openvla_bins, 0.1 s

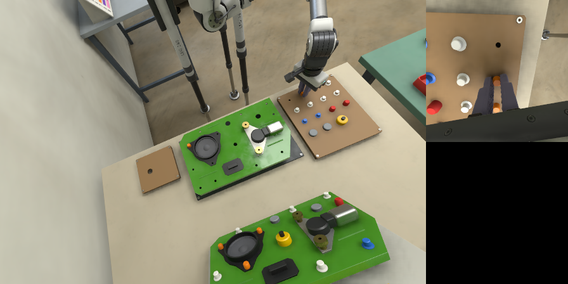R 356 -197 772, 19 39 90, -57 -70 43, 13. Base. Camera 705, -20 -39 -90

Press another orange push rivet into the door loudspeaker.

121 127 120 128 128 128 1 128 128 128
